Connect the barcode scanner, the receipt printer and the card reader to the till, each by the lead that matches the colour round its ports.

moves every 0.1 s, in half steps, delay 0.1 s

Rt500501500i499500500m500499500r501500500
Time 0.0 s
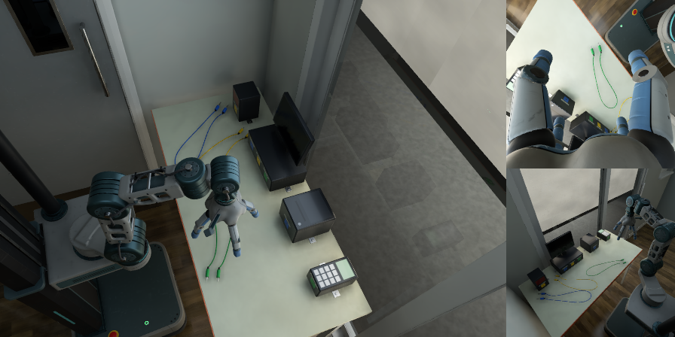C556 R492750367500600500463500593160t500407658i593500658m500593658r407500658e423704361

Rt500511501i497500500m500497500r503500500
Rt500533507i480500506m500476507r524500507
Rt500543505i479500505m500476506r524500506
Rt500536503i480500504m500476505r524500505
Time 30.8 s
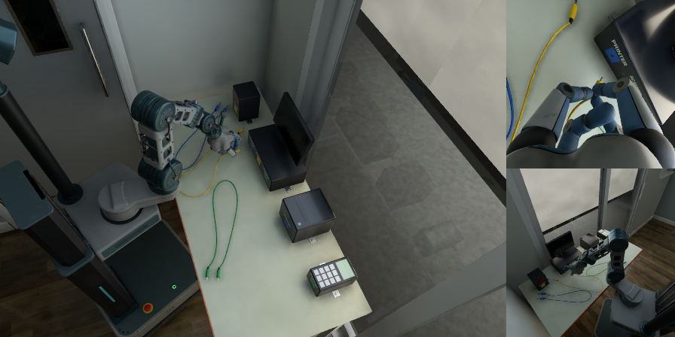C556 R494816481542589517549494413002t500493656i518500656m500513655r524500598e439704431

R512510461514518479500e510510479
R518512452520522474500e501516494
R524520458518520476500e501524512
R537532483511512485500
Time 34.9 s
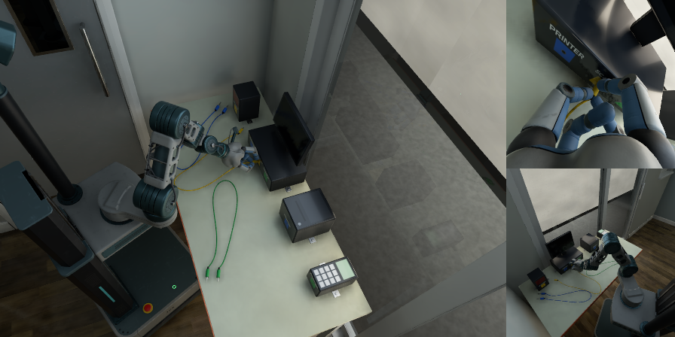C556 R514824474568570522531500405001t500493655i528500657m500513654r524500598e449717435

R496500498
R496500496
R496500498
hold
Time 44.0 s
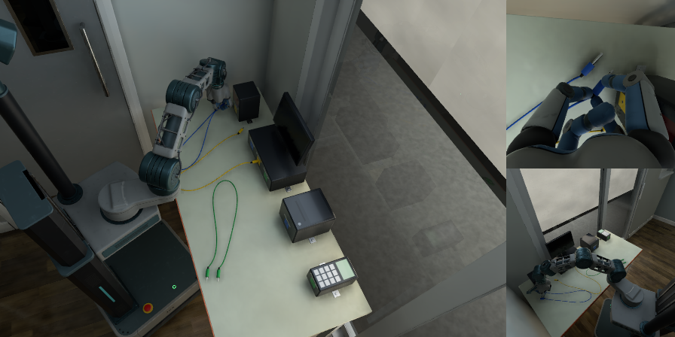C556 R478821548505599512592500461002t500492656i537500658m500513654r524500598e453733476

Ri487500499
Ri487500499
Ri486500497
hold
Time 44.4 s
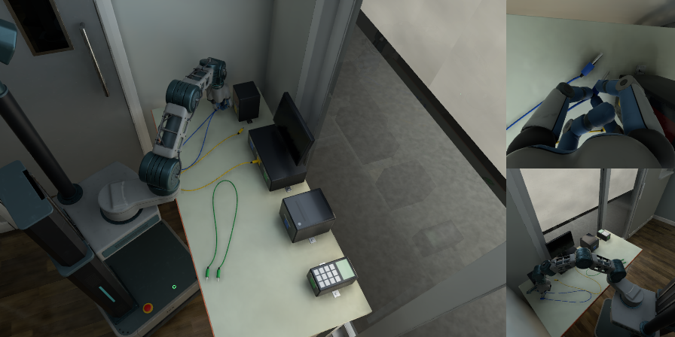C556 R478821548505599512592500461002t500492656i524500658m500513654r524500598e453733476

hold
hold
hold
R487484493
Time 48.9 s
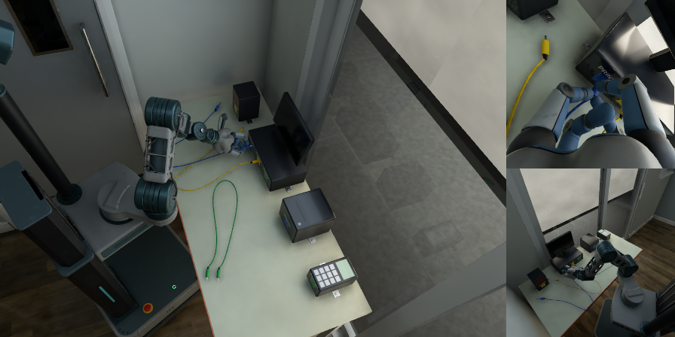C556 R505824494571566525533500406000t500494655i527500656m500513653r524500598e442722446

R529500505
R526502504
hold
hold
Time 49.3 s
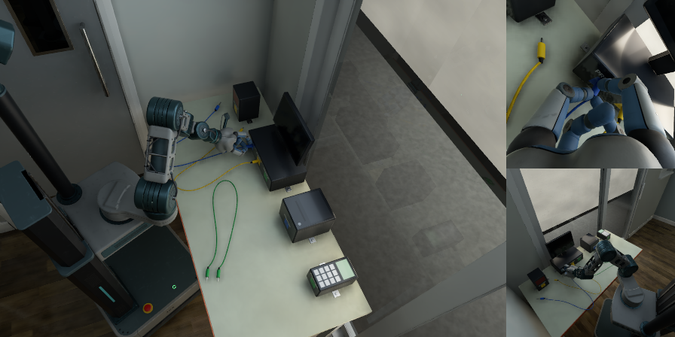C556 R507824494570567525534500406000t500494655i529500658m500512653r524500598e443722446

R518502502
R510502501
R502502500i499500500
R496502498
hold
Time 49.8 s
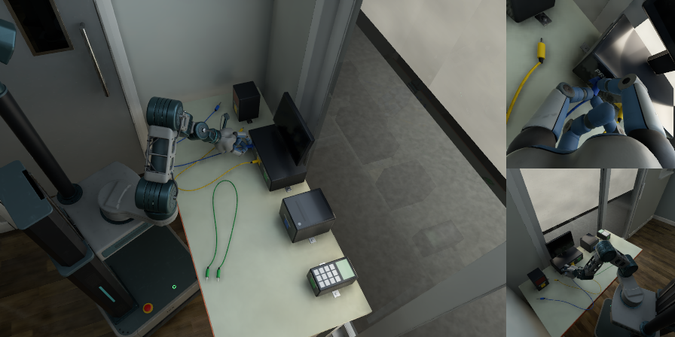C556 R506824494571566525533500406000t500493655i529500658m500513653r524500598e443722446

R498502500
R498502500
hold
Rt500489503i502500500m500509499
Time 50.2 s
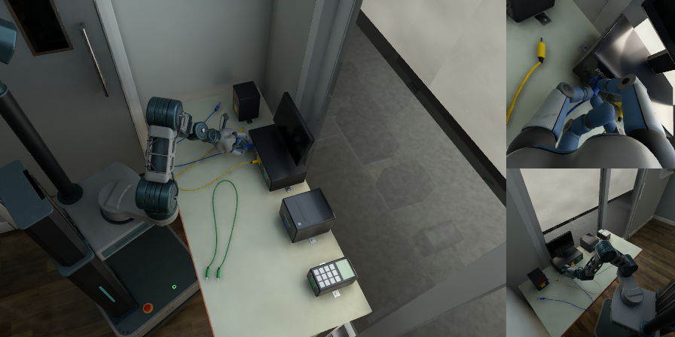C556 R506824494571566525533500406000t500493655i528500658m500512653r524500598e442722446

Rt500482501
Rt500486499m500509499
Rt500486501m500508501
Rt500497501m500502503
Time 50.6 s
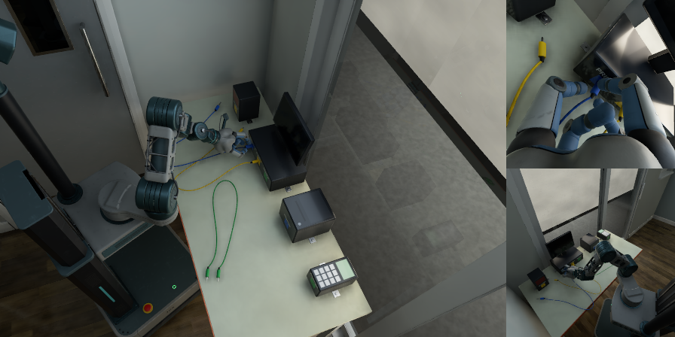C556 R506824494571566525533500406024t500478656i530500658m500521652r524500598e442723446

Rt500502502m500498503
Rt500506500m500496502
R502500500m500498502
Rt500502500m500499502
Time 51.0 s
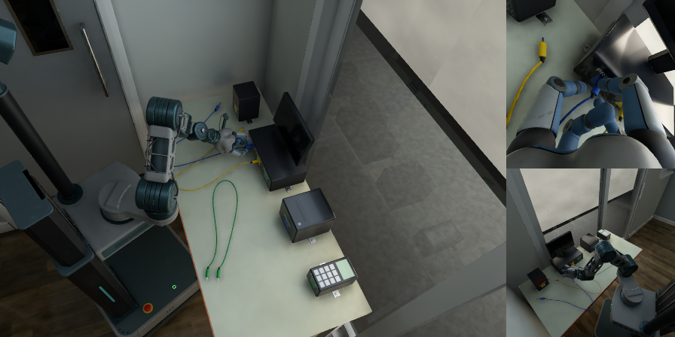C556 R506824494571566525533500406023t500479657i530500658m500520655r524500598e442723446

hold
hold
hold
R485484493
R469466489
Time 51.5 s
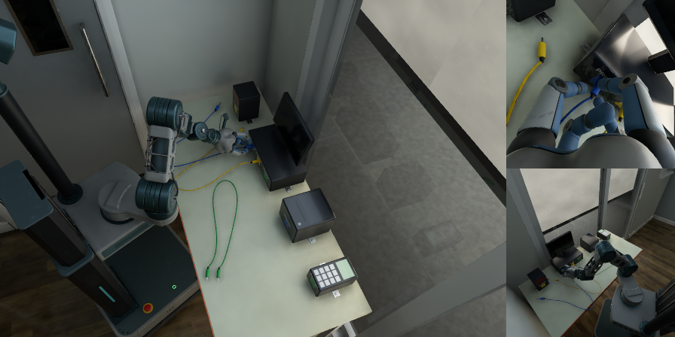C556 R506824494571566525533500406021t500480658i530500658m500520657r524500598e442723446

R451448489498498500500
R445442497496494504500
R447456533489484511500
R452476569480472520500
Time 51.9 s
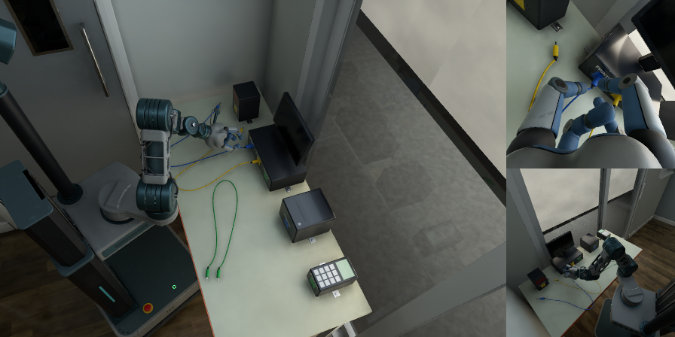C556 R496813493569568526536499407021t500480658i530500658m500520657r524500598e437715438

R459492594476464524500
R461496598476462524500
R461498598476462524500
R461498600476462524500
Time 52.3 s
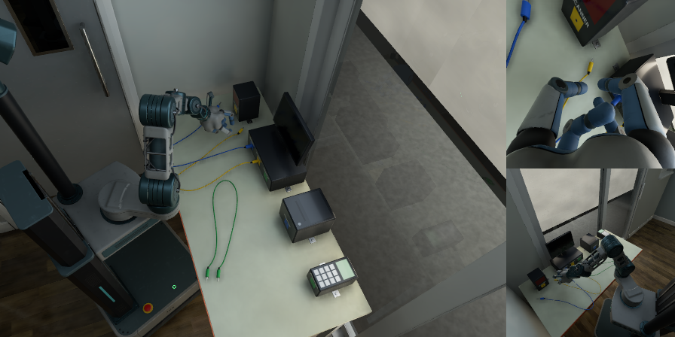C556 R486812512549582528559492420021t500480658i530500658m500520657r524500598e439713440

R463498600476464526500
R463498598478464526500
R463500598478462524500e522544582
R465502598478464524500e521550592
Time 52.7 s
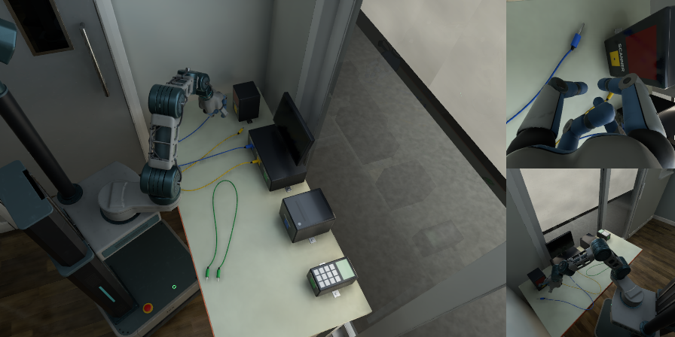C556 R477812533525594523580493440021t500480658i530500658m500520657r524500598e444717454

R471510593480466524500e521554598
R476518583482470520500e517558595
R493532551489482511500
R506538522
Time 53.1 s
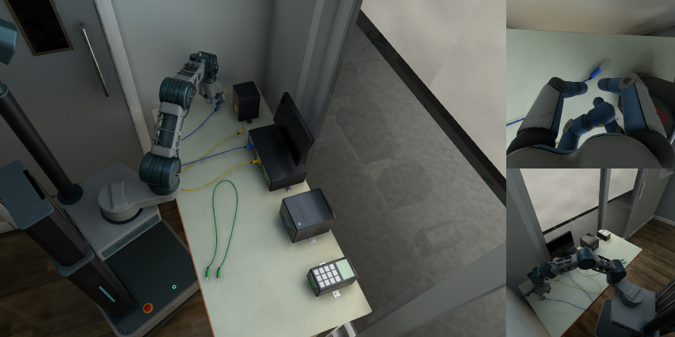C556 R471815551506599512592499461021t500480658i530500658m500520657r524500598e448729474

R511526505502500502500
hold
hold
hold
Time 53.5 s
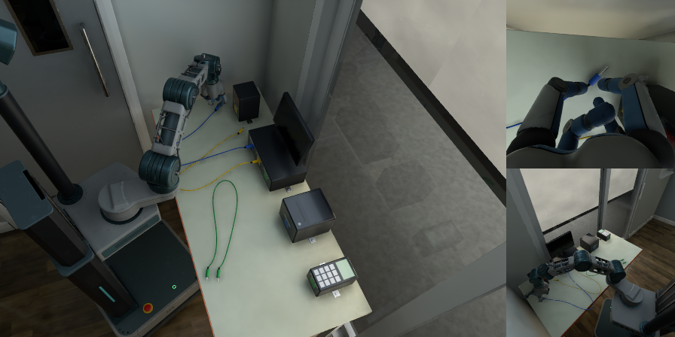C556 R472820552505599512593500462021t500480658i530500658m500520657r524500598e449733479

Ri513500500
hold
Ri513500500
hold
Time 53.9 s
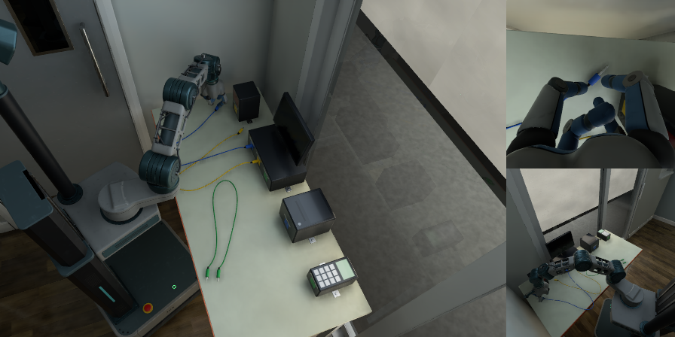C556 R472820552505599512593500462021t500480658i540500658m500520657r524500598e449733479

hold
hold
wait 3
R498522500
R498544502
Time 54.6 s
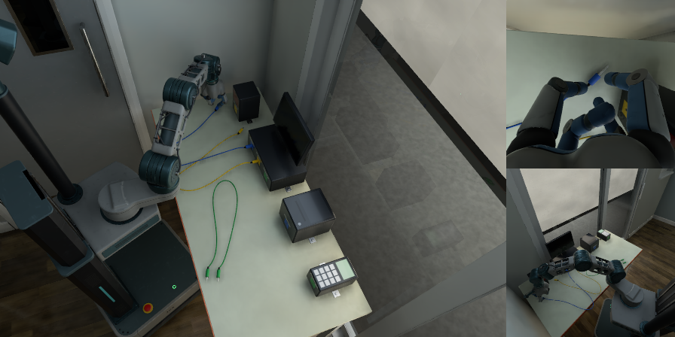C556 R472820552505599512593500462021t500480658i545500658m500520657r524500598e449733479

R498548502
R500536500
R500526500
R500520500
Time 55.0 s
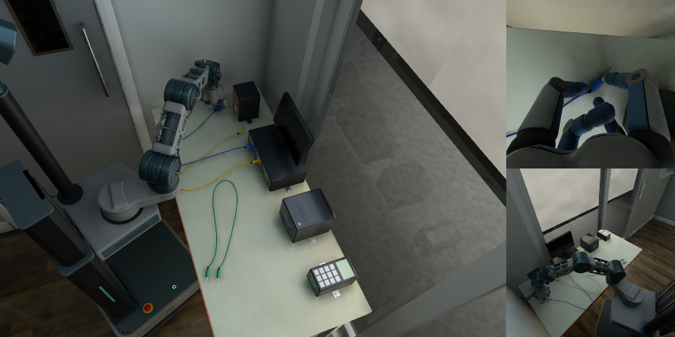C556 R472828553505599512593500462021t500480658i545500658m500520657r524500598e450736481

R500510500
Ri500500499
R500502498i499500499
R500502500
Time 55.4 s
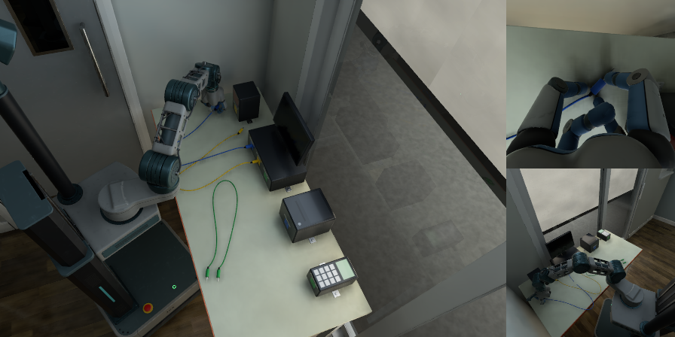C556 R472831553505599512593500462021t500480658i546500658m500520657r524500598e450737481

Ri498500499
Ri497500500
Rt500501500i497500500
Ri497500501
Rt500504501m500497500
Rt500506499i498500501m500493497
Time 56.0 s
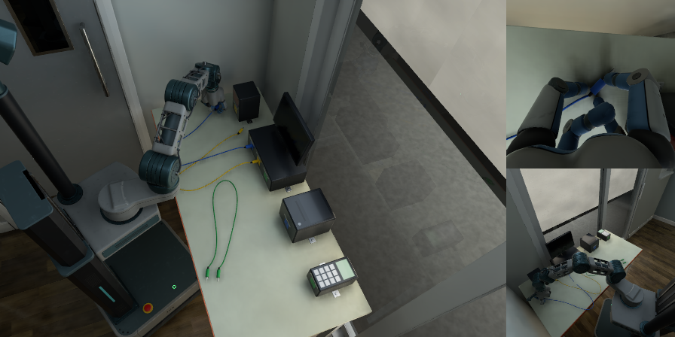C556 R472831553505599513593500462021t500480658i545500657m500520657r524500598e450737481

Rt500507499i499500501m500493497
Rt500509497i500500501m500493496
Rt500508497i501500500m500493496
Rt500509496i501500499m500493496
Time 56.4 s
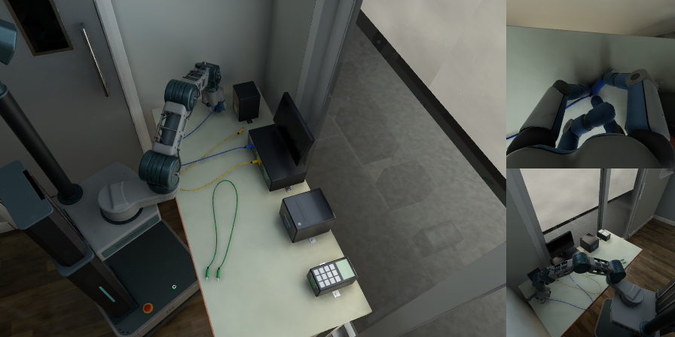C556 R472830553505599513593500462007t500488657i545500658m500513655r524500598e450737481

Rt500509496i503500499m500493496
Rt500509496
Ri501500499
Rt500507496i499500499m500492496
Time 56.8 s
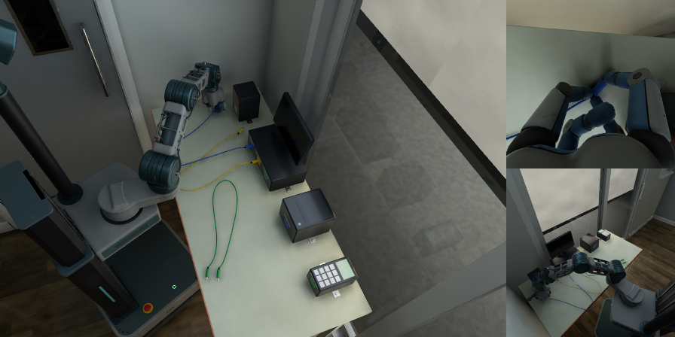C556 R472831553505599513593500462001t500492655i547500657m500513654r524500598e450737481

Ri496500499
Ri495500500
hold
R500496500i499500502
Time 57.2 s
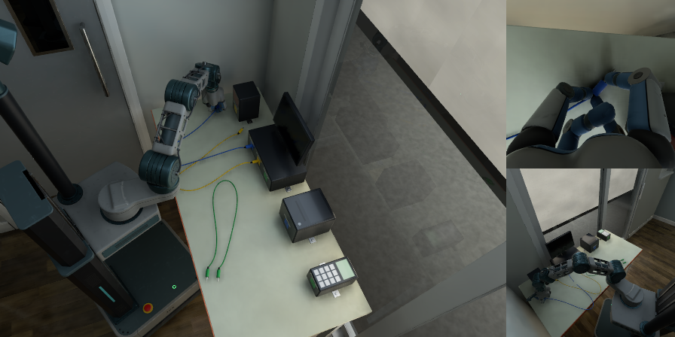C556 R472831553505599512593500462001t500493655i545500657m500513654r524500598e450737481

R500478500i501500502
R500460500
R500450500i501500500
R500458500
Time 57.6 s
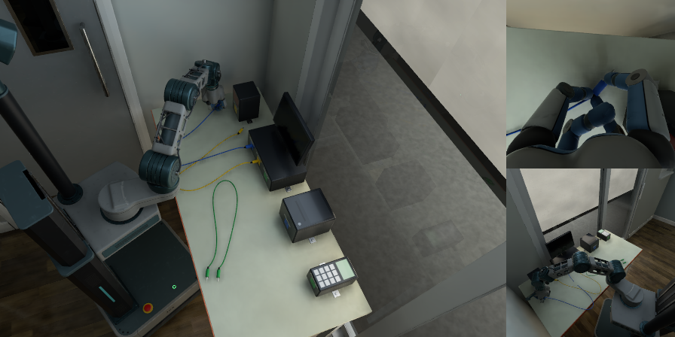C556 R472826553505599512593500462001t500493655i545500658m500513654r524500598e450735480

R500476500i500500499
hold
hold
Ri496500500
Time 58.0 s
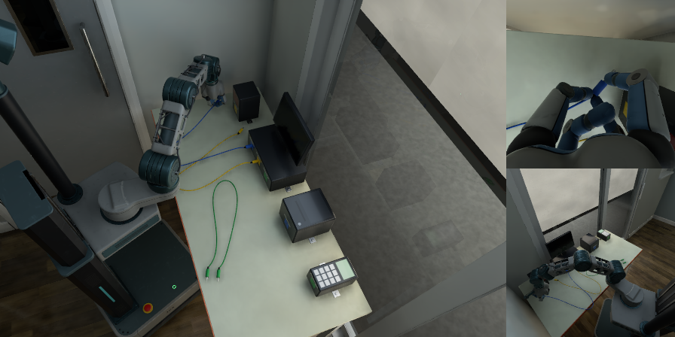C556 R472821553505599512593500462001t500493655i545500658m500513654r524500598e449733479

Ri487500500
hold
Ri487500500
Ri491500499
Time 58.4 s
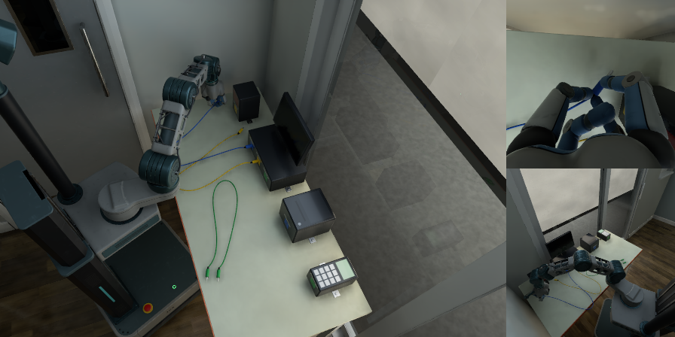C556 R472821553505599512593500462001t500493655i535500658m500513654r524500598e449733479

Ri488500499
Ri486500498
hold
hold
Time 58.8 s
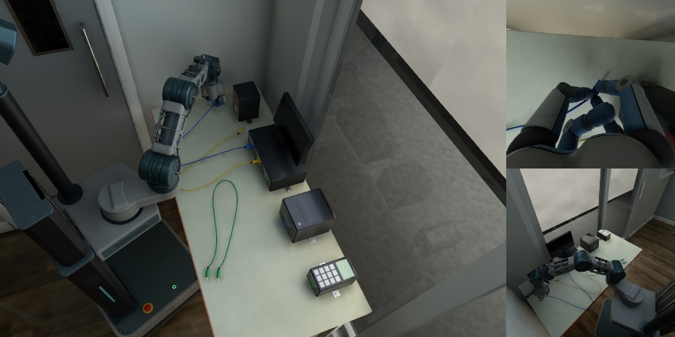C556 R472821553505599512593500462001t500493655i523500657m500513654r524500598e449733479

hold
hold
R485482493
R472466481
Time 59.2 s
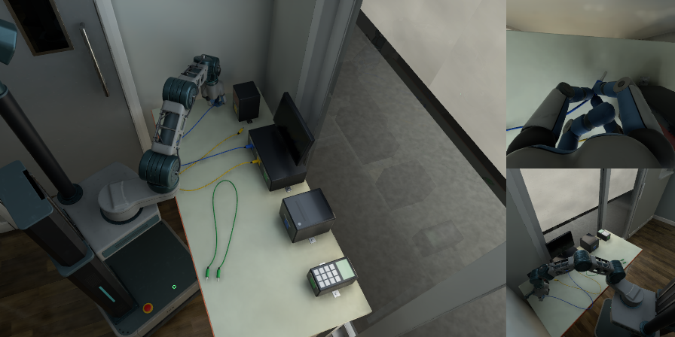C556 R472821552505599512593500462001t500493655i520500657m500513654r524500598e449733479

R483468447504506496500
R506480415505512493500
R524490395507516493500
R530498393507516493500e505464403
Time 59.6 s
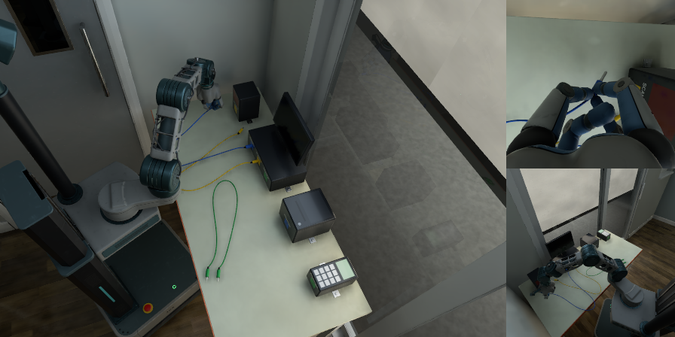C556 R470815540509598515590498457001t500493655i520500657m500513654r524500598e447724468

R534502394505516491500
R536500392505516491500
R534500394507516491500
R534502394507516493500
